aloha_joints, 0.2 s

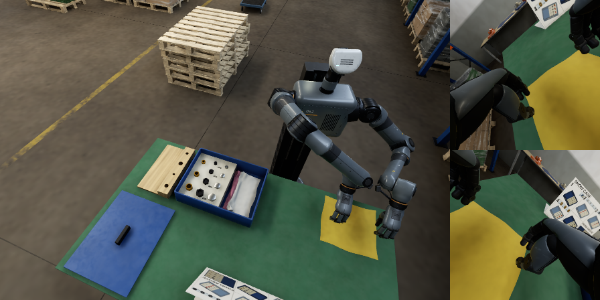R joints 111 16 -108 84 -104 66 -69, 507 110 934, 0 -1 -100, 97 -24 0, 27, tips 17 25 123, 26 69 124, 6 69 124, -15 69 121. L joints 8 57 -17 120 43 -66 25, 549 281 931, 0 -1 -100, -97 24 0, 27, tips 17 -25 124, 25 -69 125, 6 -69 125, -15 -68 121. Torso joints 683. Base. Camera 1079 -401 1985, -65 -5 -76, -11 99 3
[0.143, 0.990, -0.302, 2.099, 0.747, -1.147, 0.445, 0.28, 0.017, -0.025, 0.124, 0.025, -0.069, 0.125, 0.006, -0.069, 0.125, -0.015, -0.068, 0.121, 1.932, 0.281, -1.886, 1.472, -1.815, 1.150, -1.204, 0.28, 0.017, 0.025, 0.123, 0.026, 0.069, 0.124, 0.006, 0.069, 0.124, -0.015, 0.069, 0.121, 0.683, 0.000, 0.000, 0.000]

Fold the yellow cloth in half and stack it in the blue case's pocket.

[0.147, 0.988, -0.306, 2.097, 0.744, -1.149, 0.446, 0.28, 0.017, -0.025, 0.124, 0.025, -0.069, 0.125, 0.006, -0.069, 0.125, -0.014, -0.068, 0.121, 1.931, 0.286, -1.888, 1.476, -1.817, 1.147, -1.203, 0.28, 0.017, 0.025, 0.123, 0.025, 0.069, 0.124, 0.006, 0.068, 0.124, -0.014, 0.069, 0.121, 0.683, 0.000, 0.000, 0.002]
